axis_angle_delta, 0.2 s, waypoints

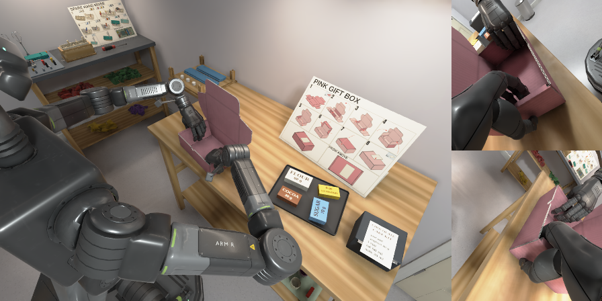R 442 -118 839, 17 1 -99, 16 99 3, 3, tips 16 42 122, 22 60 125, 4 60 124, -12 59 121, -27 58 108. L 533 92 852, 0 0 -100, 24 97 0, 36, tips 15 -26 123, 21 -73 125, 4 -81 125, -12 -76 122, -27 -75 109. Base. Camera 12 -473 1530, 56 41 -72, 58 -81 0

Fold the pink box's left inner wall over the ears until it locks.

right position: -0.2 -0.3 -1.3; rotation: -0.78 0.62 -0.09 1.0; gripper: 0.0; thumb: 0.2 2.5 -1.3; index: -0.1 -1.6 -0.6; middle: 0.0 -0.7 -0.3; ring: 0.0 -0.3 -0.2; little: 0.0 -0.1 0.0
left position: 0.2 0.3 -0.1; rotation: 0.82 0.26 0.51 0.1; gripper: 3.2; thumb: 0.0 -0.2 0.0; index: 0.0 0.4 0.0; middle: 0.0 0.1 0.0; ring: 0.0 0.1 0.0; little: 0.0 0.1 0.0
base: 0.0 0.0 0.0
